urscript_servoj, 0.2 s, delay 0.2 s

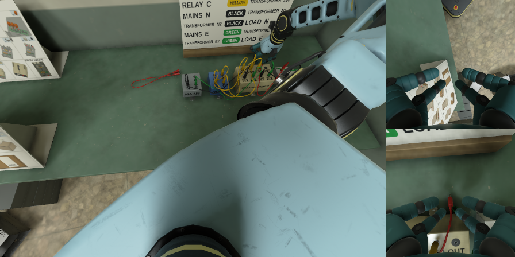R joints 10 108 -55 86 110 -33 110, 334 -668 71, 23 -18 -96, -63 -78 0, 32, tips 19 -24 109, 19 24 109, -19 17 131, -19 -17 131. L joints 97 64 -74 98 96 -111 -12, 460 329 326, 0 0 -100, -67 74 0, 32, tips 19 24 109, 19 -24 109, -19 -17 131, -19 17 131. Torso joints 770. Base. Head -40 68. Camera 97 -38 595, 29 -24 -93, -64 -76 0
servoj([0.1685, 1.8812, -0.9667, 1.5019, 1.9150, -0.5691, 1.9166]) # right
rq_move(181) # right
set_thumb([0.019, -0.024, 0.109]) # right
set_index([0.019, 0.024, 0.109]) # right
set_middle([-0.019, 0.017, 0.131]) # right
set_ring([-0.019, -0.017, 0.131]) # right
servoj([1.6902, 1.1207, -1.2937, 1.7117, 1.6837, -1.9442, -0.2159]) # left
rq_move(182) # left
set_thumb([0.019, 0.024, 0.109]) # left
set_index([0.019, -0.024, 0.109]) # left
set_middle([-0.019, -0.017, 0.131]) # left
set_ring([-0.019, 0.017, 0.131]) # left
set_torso([0.770])
set_base([0.000, 0.000, 0.0000])
set_head([-0.7001, 1.1802])

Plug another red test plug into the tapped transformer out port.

servoj([0.1707, 1.7996, -0.9498, 1.4183, 1.9278, -0.6082, 1.8637]) # right
set_middle([-0.019, 0.016, 0.131]) # right
set_middle([-0.019, -0.016, 0.131]) # left
set_ring([-0.019, 0.016, 0.131]) # left
set_base([0.000, 0.000, -0.0005])
